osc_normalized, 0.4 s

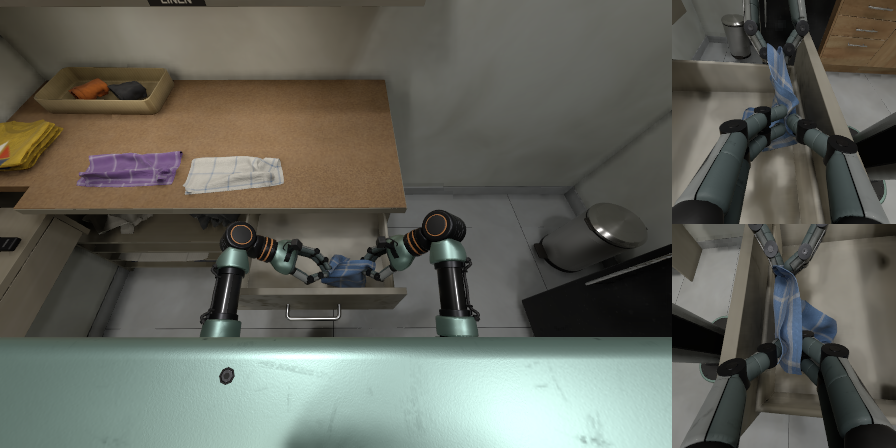R 354 -83 763, -12 64 -76, 99 8 -9, 0, tips 0 -5 146, 12 5 147, -12 5 148. L 354 33 763, -12 -83 -54, -99 10 7, 0, tips 0 12 147, 12 -4 147, -12 -5 147. Base. Head 0 60. Camera 119 0 1418, 50 0 -87, 0 -100 0

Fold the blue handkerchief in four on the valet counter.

[0.049, 0.002, 0.244, 0.018, -0.081, -0.072, 0.99, 0.000, 0.000, 0.000, 0.000, 0.000, 0.000, 0.000, 0.000, 0.000, 0.053, -0.006, 0.244, 0.010, -0.055, 0.096, 0.99, 0.000, 0.000, 0.000, 0.000, 0.000, 0.000, 0.000, 0.000, 0.000, 0.000, 0.000, 0.000, 0.000, 0.000]
